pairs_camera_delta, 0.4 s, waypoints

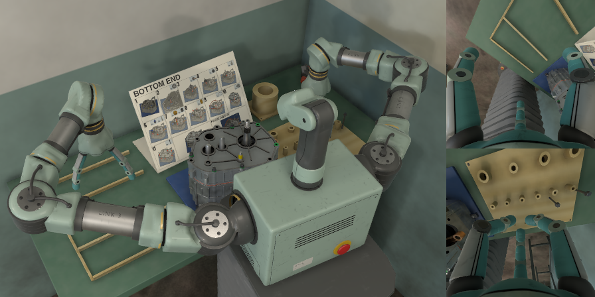R 305 -130 1742, -1 71 70, 98 13 -12, 20, tips 0 -18 146, 15 9 147, -16 9 146. L -318 54 1342, 0 71 71, -24 -69 69, 142, tips 0 82 146, 71 -41 147, -71 -41 147. Base. Camera 1295, 0 -71 -70

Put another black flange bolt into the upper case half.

R: position x=+95 y=+17 z=+71 rotation rx=+0.2 ry=+0.2 rz=-0.1 grip=+1 thumb thumb_x=+0 thumb_y=+0 thumb_z=+0 index index_x=+0 index_y=+0 index_z=+0 middle middle_x=+0 middle_y=+0 middle_z=+0 | L: position x=+0 y=+0 z=+0 thumb thumb_x=+0 thumb_y=+0 thumb_z=+0 index index_x=+0 index_y=+0 index_z=+0 middle middle_x=+0 middle_y=+0 middle_z=+0 | base forward=+0 left=+0 turn_left=+0.0
